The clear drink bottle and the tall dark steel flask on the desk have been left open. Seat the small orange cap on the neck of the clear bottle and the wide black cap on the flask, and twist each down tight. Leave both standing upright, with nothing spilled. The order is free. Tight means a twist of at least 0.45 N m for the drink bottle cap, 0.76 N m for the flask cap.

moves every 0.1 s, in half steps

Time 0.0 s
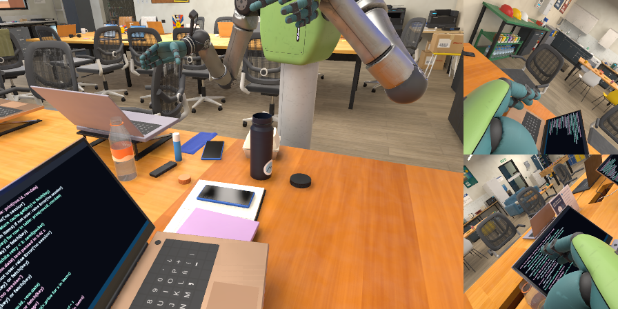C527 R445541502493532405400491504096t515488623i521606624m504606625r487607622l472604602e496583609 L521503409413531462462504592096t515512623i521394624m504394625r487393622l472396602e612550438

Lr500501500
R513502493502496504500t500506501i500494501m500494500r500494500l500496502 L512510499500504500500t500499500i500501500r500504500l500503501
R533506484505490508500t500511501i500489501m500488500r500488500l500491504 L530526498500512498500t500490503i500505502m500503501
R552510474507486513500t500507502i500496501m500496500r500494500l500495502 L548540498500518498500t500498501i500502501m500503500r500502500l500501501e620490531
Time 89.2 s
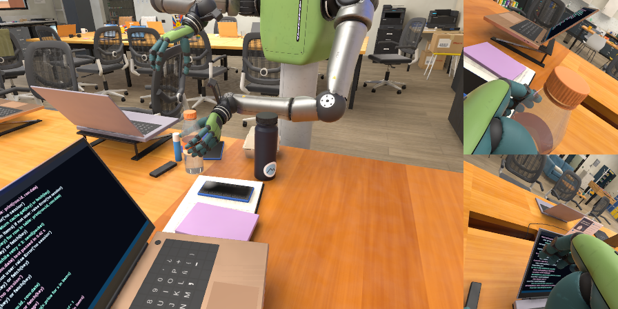C527 R456545489483596479423474442085t515497624i521597625m504597625r488597621l473595607e436498582 L467595463415542470467501594096t515511623i521400626m504400625r487399622l473402606e575572465

R478476551493490508500 L568464527t500499501e574542535
R483482537494492506500 L574458527t500497501e574536533
R488488525496496504500 L570454529t500496501e557518514
R493494512 L560450528e541510509
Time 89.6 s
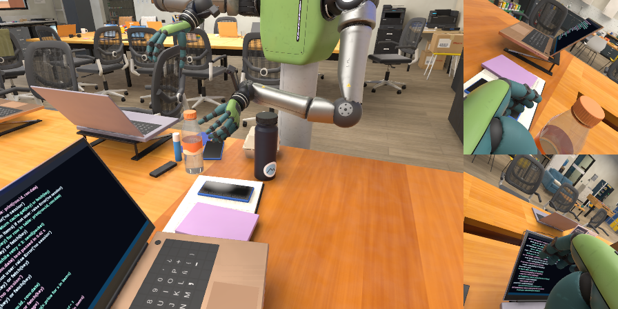C527 R453542496481595475427469439085t515497624i521597625m504597625r488597621l473594607e435497596 L483585469415542470467501594092t515507624i521400626m504400625r487399622l473402605e589579470

L546446527e532516524
L534448525e520514528
L525454520e510512525
L519464515e506512525
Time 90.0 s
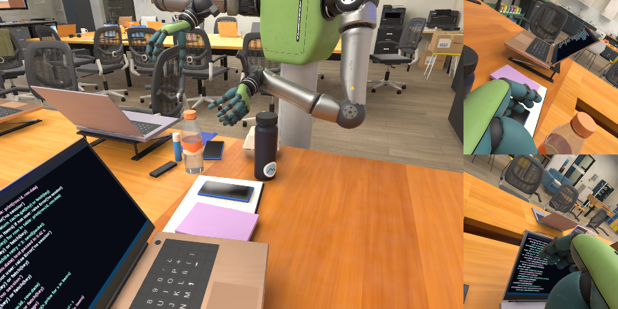C527 R453542496481595475427469439085t515497624i521597625m504597625r488597621l473594607e435497596 L490574474415542470467501594092t515506625i521400626m504400625r487399622l473402605e594581475

L513476511e506510523
L506488504
L502496502
hold
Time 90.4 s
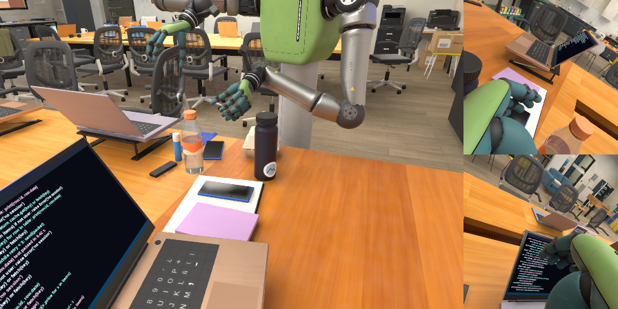C527 R453542496481595475427469439085t515497624i521597625m504597625r488597621l473594607e435497596 L492572475415542470467501594092t515506625i521400626m504400625r487399622l473402605e595583478

hold
hold
hold
hold
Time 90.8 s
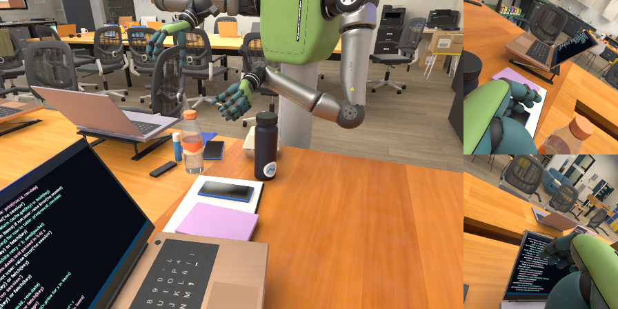C527 R453542496481595475427469439085t515497624i521597625m504597625r488597621l473594607e435497596 L492572475415542470467501594092t515506625i521400626m504400625r487399622l473402605e595583478

hold
hold
hold
hold
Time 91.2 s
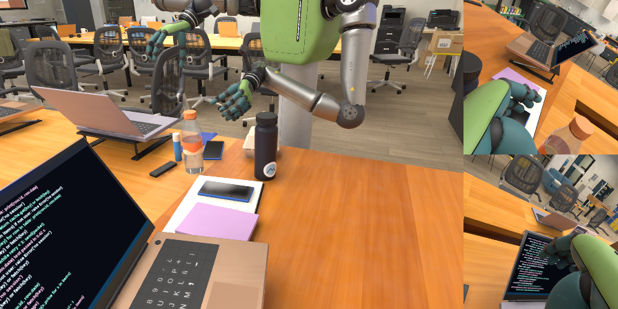C527 R453542496481595475427469439085t515497624i521597625m504597625r488597621l473594607e435497596 L492572475415542470467501594092t515506625i521400626m504400625r487399622l473402605e595583478

done
